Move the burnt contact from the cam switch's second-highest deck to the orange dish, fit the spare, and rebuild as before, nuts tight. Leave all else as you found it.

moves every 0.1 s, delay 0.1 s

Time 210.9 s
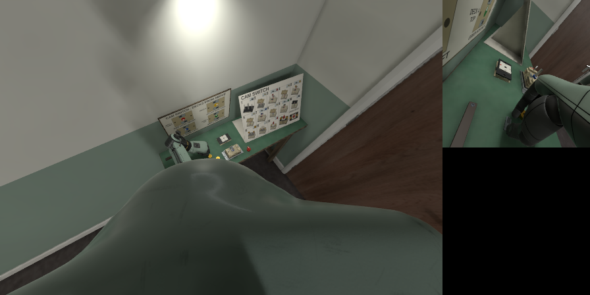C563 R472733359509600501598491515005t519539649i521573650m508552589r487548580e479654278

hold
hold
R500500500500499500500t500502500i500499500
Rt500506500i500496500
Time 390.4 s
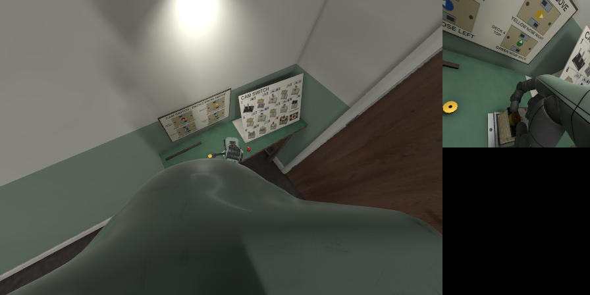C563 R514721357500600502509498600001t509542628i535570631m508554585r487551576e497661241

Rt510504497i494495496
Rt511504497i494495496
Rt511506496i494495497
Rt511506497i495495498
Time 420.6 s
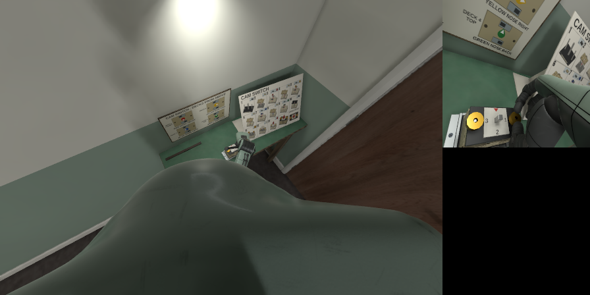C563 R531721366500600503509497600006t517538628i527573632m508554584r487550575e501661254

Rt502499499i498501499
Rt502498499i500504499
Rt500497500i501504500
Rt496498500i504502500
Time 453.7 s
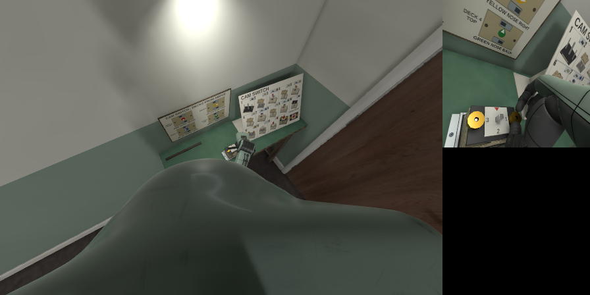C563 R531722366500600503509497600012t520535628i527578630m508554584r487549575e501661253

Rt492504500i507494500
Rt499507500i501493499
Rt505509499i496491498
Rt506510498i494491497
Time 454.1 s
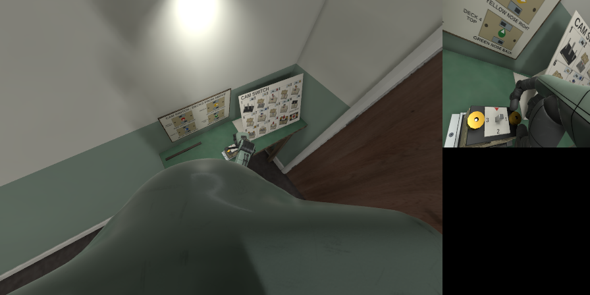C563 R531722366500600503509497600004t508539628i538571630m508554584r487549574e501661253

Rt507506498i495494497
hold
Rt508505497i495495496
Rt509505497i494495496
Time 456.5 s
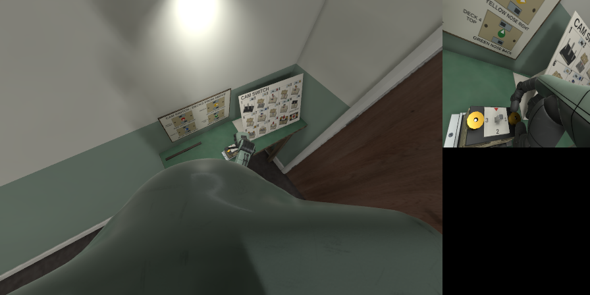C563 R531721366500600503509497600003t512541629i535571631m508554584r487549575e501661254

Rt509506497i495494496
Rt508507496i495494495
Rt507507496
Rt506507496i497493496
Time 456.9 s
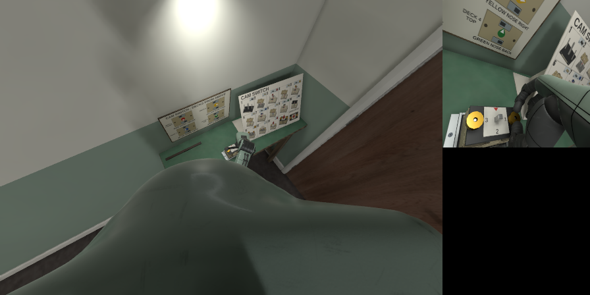C563 R531721366500600503509497600006t519538629i528573631m508554584r487549574e501661254

Rt503499500i498500500
Rt502498500i499503500
Rt501497500i500505500
Rt498498500i503504500
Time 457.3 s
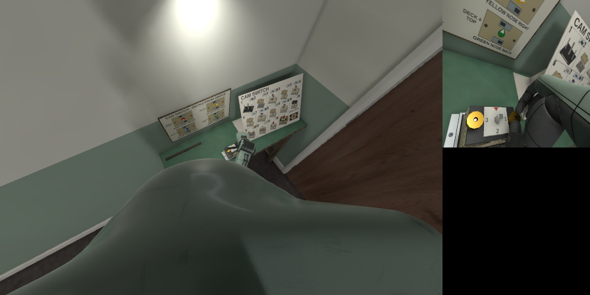C563 R531721366500600503509497600008t522537628i524575631m508554584r487549574e501661254

Rt492500500i508500500
Rt487502500i511496500
Rt487503500i510494499
Rt493504500i505494499
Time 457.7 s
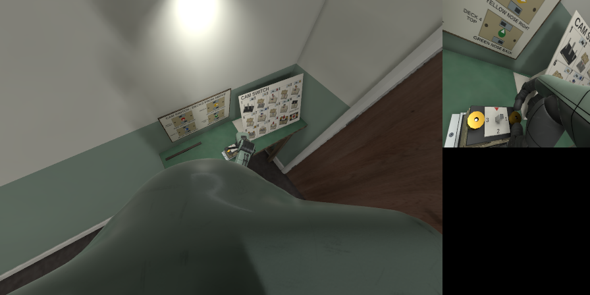C563 R531722366500600503509497600011t515536628i532577631m508554584r487549574e501661253

Rt501507499i500493498
Rt506510498i496492498
Rt507509498i495492498
Rt506505499i495494498
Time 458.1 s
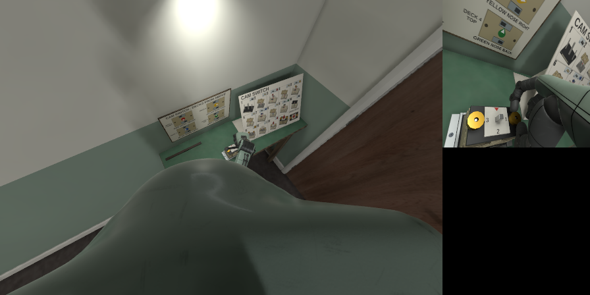C563 R531722366500600503509497600000t510542628i536569629m508554584r487549575e501661253

Rt507505498
Rt508505497i495495496
Rt508505497i494495496
Rt509505496i494495496
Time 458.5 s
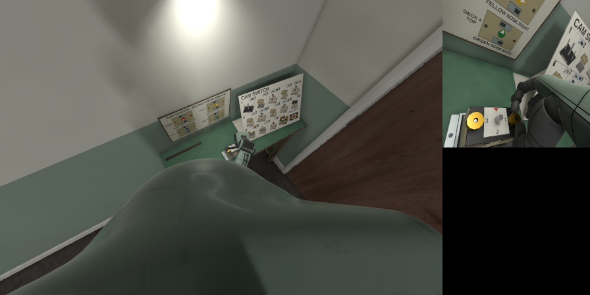C563 R531721366500600503509497600003t512540629i534570631m508554584r487549574e501661254

Rt509506496i495494496
Rt509507496i496494496
Ri497493496
hold
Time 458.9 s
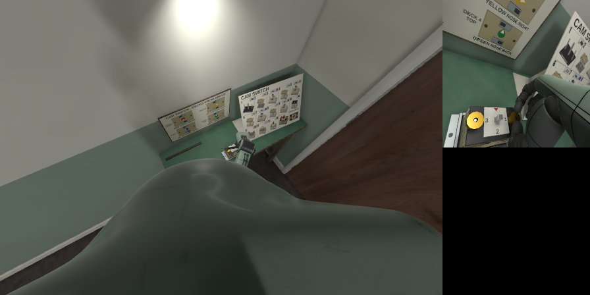C563 R531721366500600503509497600007t519538628i527574631m508554584r487549574e501661254

Rt502499499i498502499
Rt501497499i499505499
Rt500497500i501505500
Rt495499500i506502500
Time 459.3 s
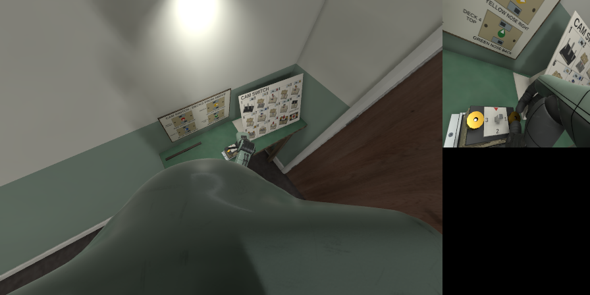C563 R531721366500600503509497600009t522536628i524576630m508554584r487549574e501661253

Rt489501500i510498500
Rt487503500i512495500
Rt491504500i508494500
Rt498506500i502493500
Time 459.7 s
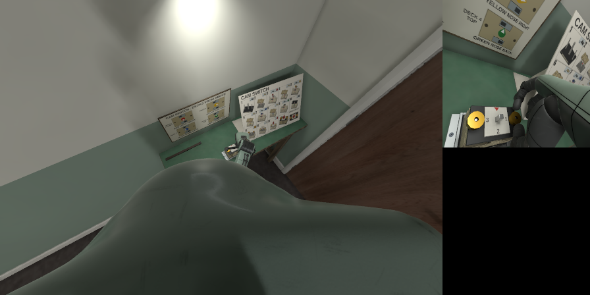C563 R531722366500600503509497600010t512536628i534576630m508554584r487549574e501661253

Rt504509499i496492498
Rt506510498i494491497
Rt506506499
Rt507505498i496494497
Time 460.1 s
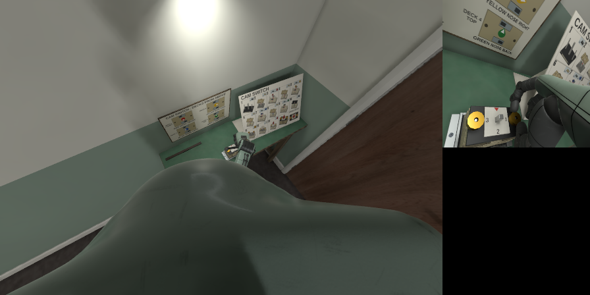C563 R531721366500600503509497600000t510542628i536570630m508554584r487549575e501661253

Rt508505497i495494496
Rt509504497i495495496
Rt509505497i494495496
Rt509506496i494494496
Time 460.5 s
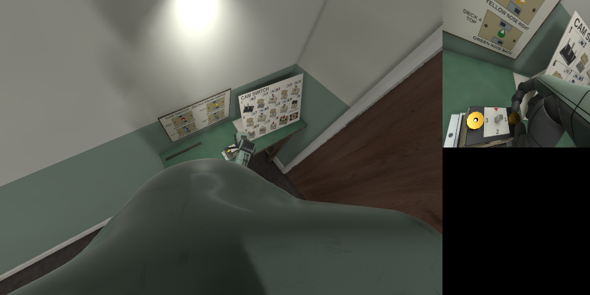C563 R531721366500600503509497600004t513540629i533571631m508554584r487549575e501661253

Rt509506496i495494496
Rt508507496i496493496
Rt508508496
Rt503499499i498501499
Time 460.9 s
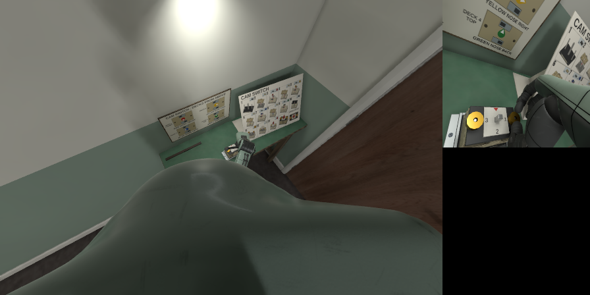C563 R531721366500600503509497600007t519538629i526574631m508554584r487549574e501661254

Rt502498499i500504500
Rt500497499
Rt497498500i504503500
Rt491500500i509500500
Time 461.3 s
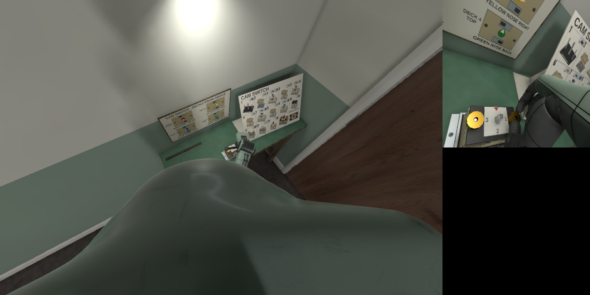C563 R531722366500600503509497600011t523535628i524577630m508554584r487549575e501661253

Rt487503501i512496500
Rt488504500i510495500
Rt494505500i504494499
Rt502508499i498492498
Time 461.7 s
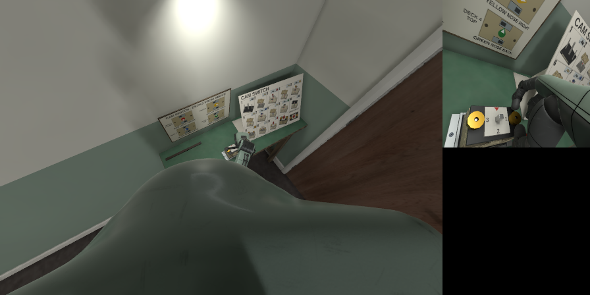C563 R531722366500600503509497600008t510537628i537575630m508554584r487549575e501661253

Rt507510498i495491497
Rt507507499i495493498
Rt507506498
Rt508505497i495494497
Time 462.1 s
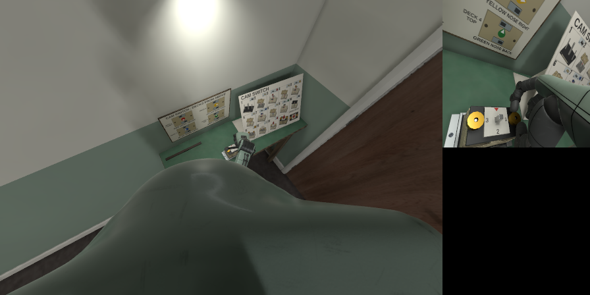C563 R531721366500600503509497600001t510542629i536570630m508554584r487549575e501661254

Rt509505497
Rt509505496i494494496
Rt509506496i494494496
Rt509507496i494494496
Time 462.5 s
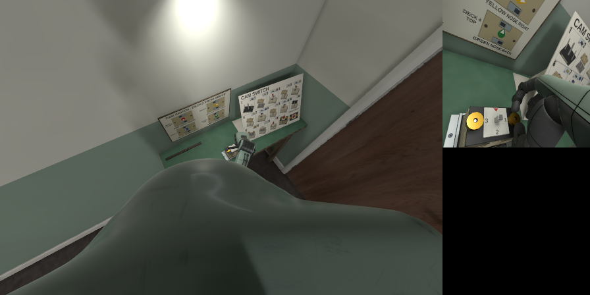C563 R531721366500600503509497600005t514539629i532572631m508554584r487549575e501661254

Rt509508496i496493496
Ri497493496
Rt503500499i497500499
Rt502499499i499503500
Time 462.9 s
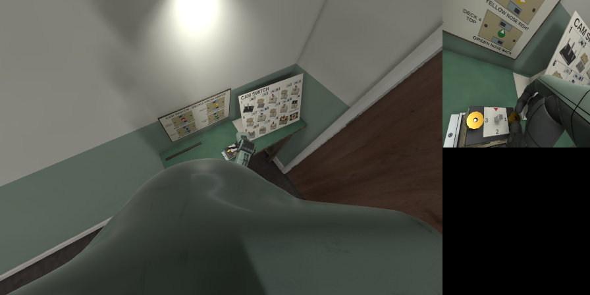C563 R531721366500600503509497600008t521537629i525574631m508554584r487549574e501661254

R499501500500501500500t502497499i500505500
R500501500t499498500i502504500
Rt494499500i507501500
Rt488502500i511497500
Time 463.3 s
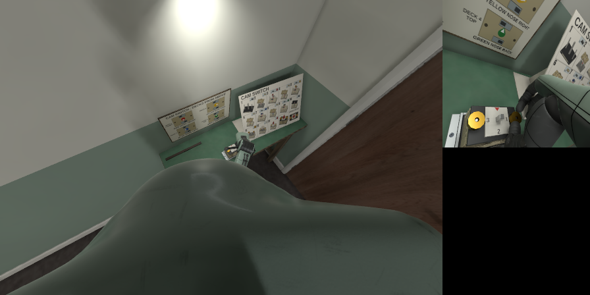C563 R531722366500600503510497599012t522535628i524578630m508554584r487549575e501661253

Rt487503500i511495500
Rt492505500i507494499
Rt499506500i500493499
Rt505509498i496491497
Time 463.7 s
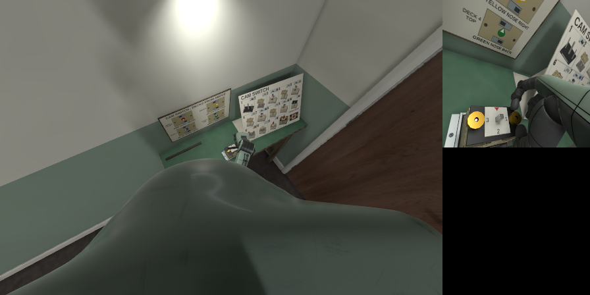C563 R531722366500600503510497599007t508538628i537574630m508554584r487549575e501661253

Rt507509498i495491497
Rt507506498i496493497
Ri495494497
Rt508505497i494494496
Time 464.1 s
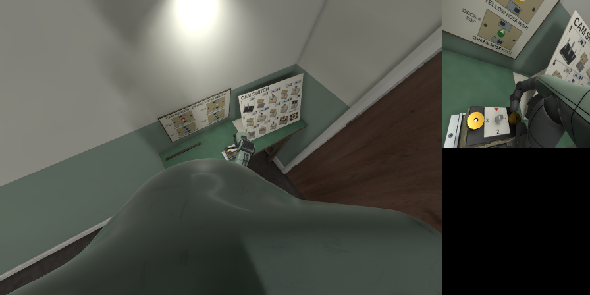C563 R531721366500600503510497599001t510542629i536570630m508554584r487549574e501661253

Rt510505497i494495496
Rt511505497i494495496
Rt511506496i494494496
Rt511507496i495493496
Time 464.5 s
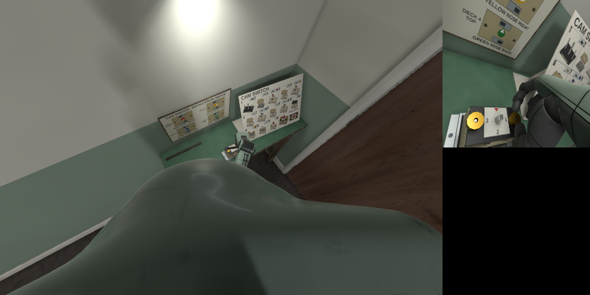C563 R531722366500600503510497599005t513539629i531573631m508554584r487549574e501661253

Rt510507496i496493496
hold
Rt505505497i499494497
Rt505501499i500500499
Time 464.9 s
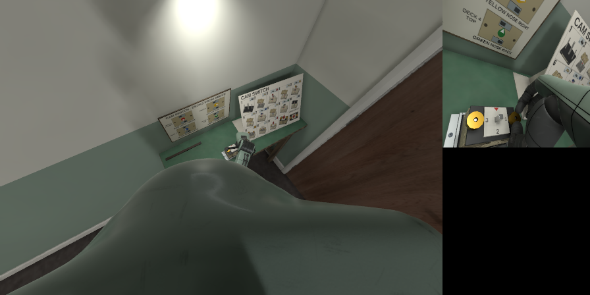C563 R531722366500600503510497599007t518537629i524574631m508554584r487549575e501661253

Rt504497499i500505500
hold
hold
hold
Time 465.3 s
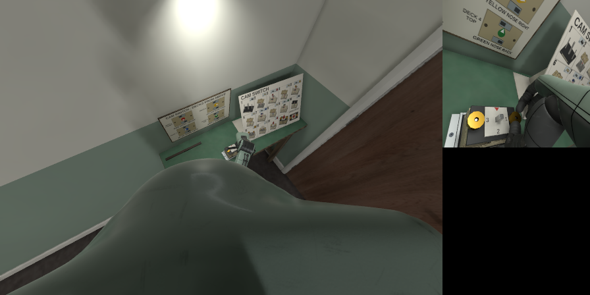C563 R531722366500600503510497599012t522535628i524578630m508554584r487549575e501661253

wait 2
Rt500499501m500499502r500500501
Rt500498501i499501500m500499505r500499505
hold
Rt500503500i500497500
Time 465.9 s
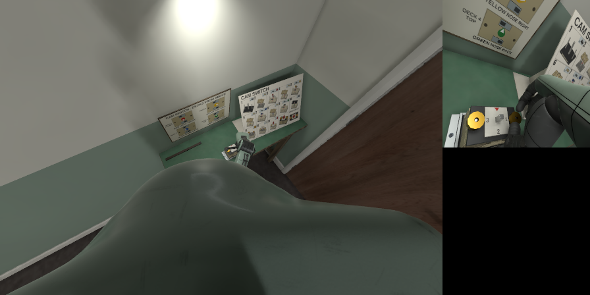C563 R531722366500600503510497599013t522533628i524579630m508553587r487549576e501661253

Rt500505500i501495500
hold
Rt500498500i501495500
Rt500499500i500499500
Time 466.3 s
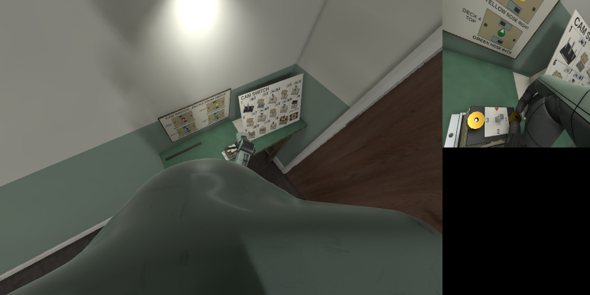C563 R531722366500600503510497599009t522536629i524575631m508553589r487548579e501661253

Rt500502498i500497498m500500499r500500499
Rt500503499m500500496r500500497
Rt500503499i500497499r500500496
Rm500500496
Rm500500496r500500497
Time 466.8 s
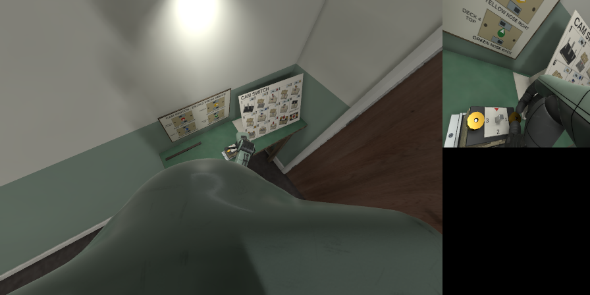C563 R531722366500600503510497599008t522536628i524574630m508553585r487548576e501661253

Rm500500496r500500497
hold
Rm500500498r500501498
hold
hold
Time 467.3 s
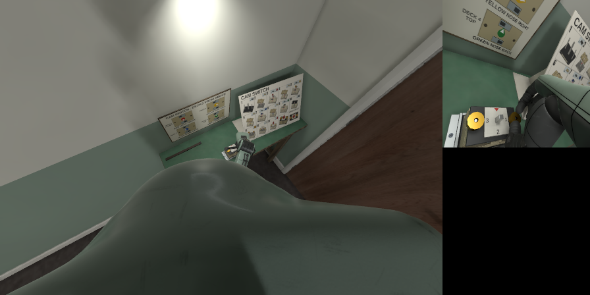C563 R531722366500600503510497599008t522536628i524574630m508553580r487549572e501661253

Rr500501499
Ri501496498m500500499r500501498
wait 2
Rr500500501
Rt500502499i500496499m500500501
Rm500500502r500500502
hold
Rt501505498i501496498
Rt500499500i500503500m500500501r500500501
Rt499497500i501505500m500500502r500499502
Rt495498500i505504500m500500503r500499503
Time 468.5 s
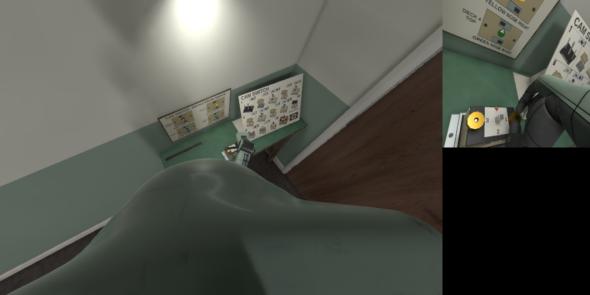C563 R531722366500600503510497599009t522536628i524575630m508553582r486550573e501661253

Rt490500500i510500500m500500503r500500503
Rt487503500i512495500m500500503
Rt490504500i509494500r500500502
Rt496506499i503494499m500500502
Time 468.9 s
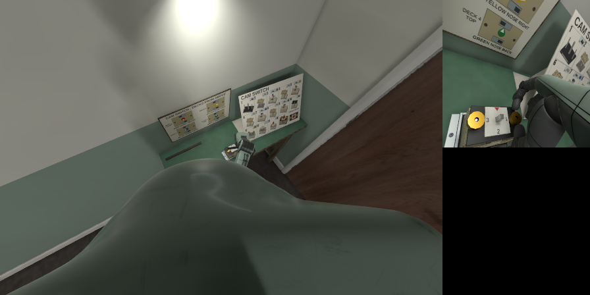C563 R531722366500600503510497599009t510536628i536575631m508553585r486550576e501661253

Rt503508499i497492498
Rt506510498i494491497r500500501
Rt507506499
Rm500500501r500500501
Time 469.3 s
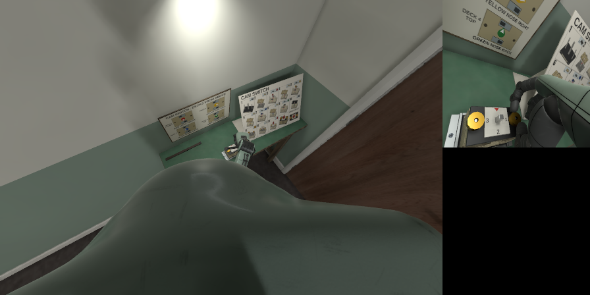C563 R531722366500600503510497599000t509542628i536570630m508553587r487549577e501661253

Rt508504498i495494497
Rt509504498i494495497r500500501
Rt510504497i494495496
Rt511505497i495495497
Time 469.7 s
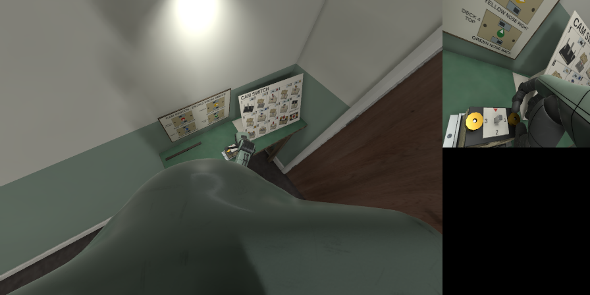C563 R531721366500600503510497599002t510540629i532571630m508553588r487549578e501661253

Rt512505497i496495497
Rt512505497i496495497
Rt512506497
Rt509505497
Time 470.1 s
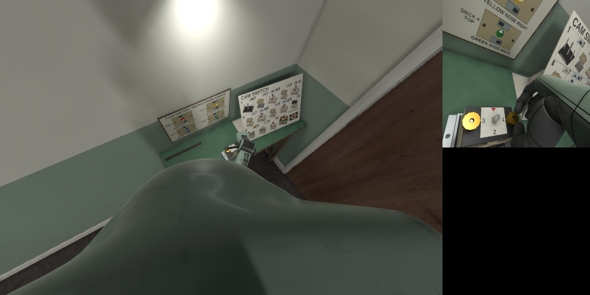C563 R531721366501600503510497599004t515539628i526572629m508553588r487549579e501661254

Rt507501499i499500500
Rt506496500i499506501
Rt506495501i499507501m500501501
Rt504495501
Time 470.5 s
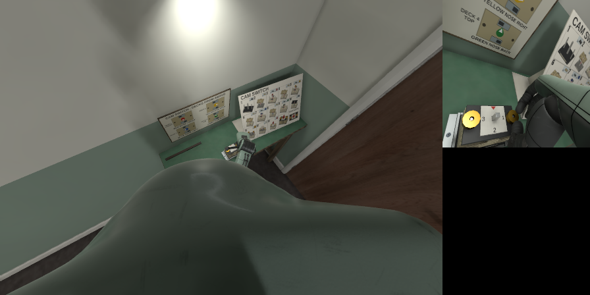C563 R531721366500600503510497599008t520537627i524575630m508553588r487549579e501661254

hold
hold
hold
hold
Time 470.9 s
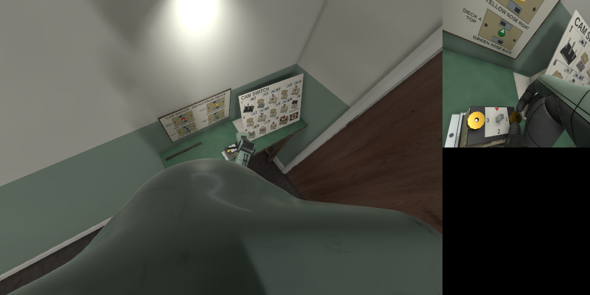C563 R531722366500600503510497599013t522534628i524578630m508554589r487549579e501661253

Rt500499501i499502500m500499501r500499501
hold
Rt500499500
Rt500497500i500503500
R500500500500499500500i500502500
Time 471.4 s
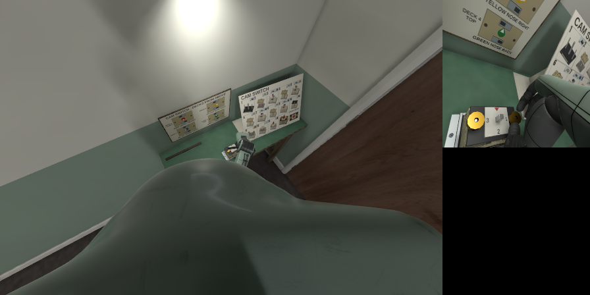C563 R531722366500600503510497599015t522533629i523580631m508553590r487549580e501661253

hold
R500499500
R500493500500501500500
R500486500
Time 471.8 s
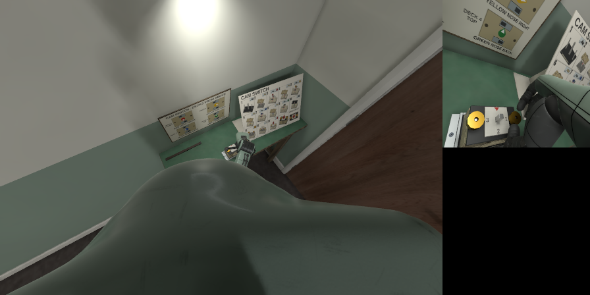C563 R531722366500600503509497600018t522530629i523582631m508553590r487549580e501661253

R498485499500498500500
R496487498500494500500
R492490495500490500500
R486492492500487500500
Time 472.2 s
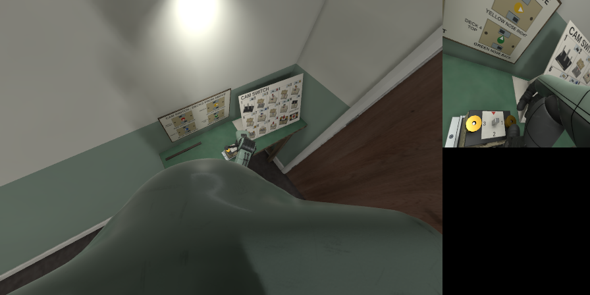C563 R530716365501600503506497600018t522530629i523582631m508553590r487549580e501661253

R481494490500484500500
R479496488499483501500
R480498488499483501500
R481499490499484501500
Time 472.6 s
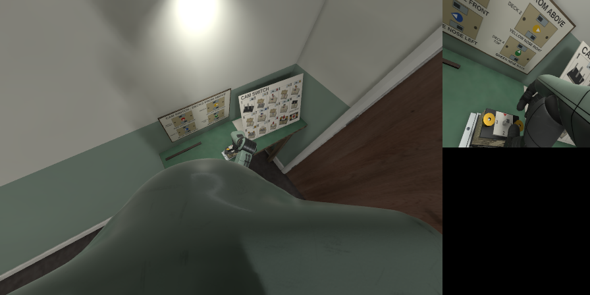C563 R522713361500600503483497598018t522530629i523582631m508553590r487549580e500661251

R485500492500488501500
R490500495500492500500
R495500497500496500500
R499500499
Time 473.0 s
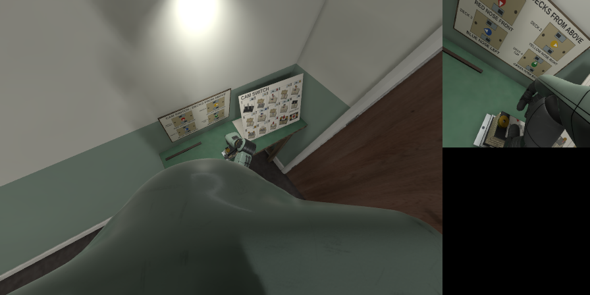C563 R515712357500600503464497593018t522530629i523582631m508553590r487549580e500661249

hold
hold
R499506499t500501500i500498500
R497513499i500498499
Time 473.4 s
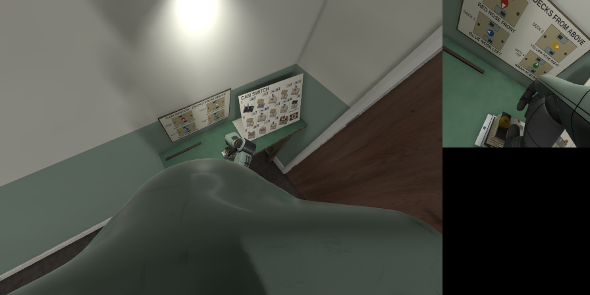C563 R515712357499600503464497593018t522530629i523582631m508553590r487549580e500661249

R497516499t500504499i500496499m500500497r500500498
R498516499t501500500i500499500m499500500r500499500
R499513499t500502499i500498499m499500499r500500499
R499510499t500500501i500501501m500500502r500500501
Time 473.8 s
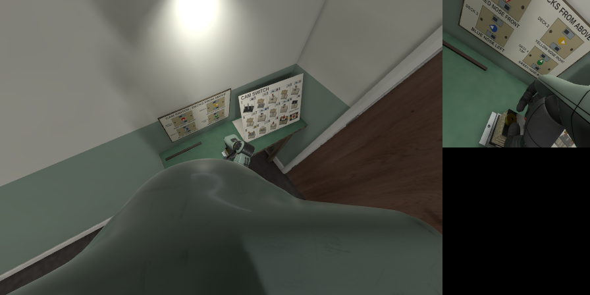C563 R514719357499600503464497593014t522533628i523579630m508553588r487548579e500661249

R500506500m500500501
hold
hold
hold
Rt500504500i500496500
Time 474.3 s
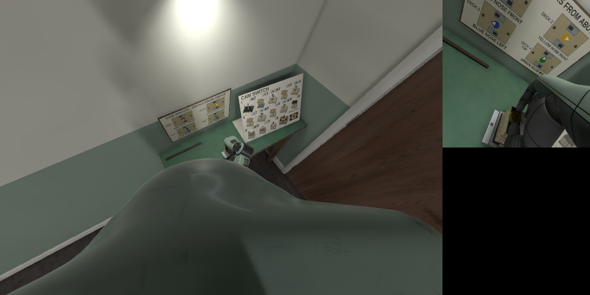C563 R514722357499600503464497593014t522533629i523580631m508553590r487548579e499661249

Rt500505500i500495500
Ri501495500
Ri500499500
Rt500498499i500498499
Rt500500498i500496498m500500498r500500498
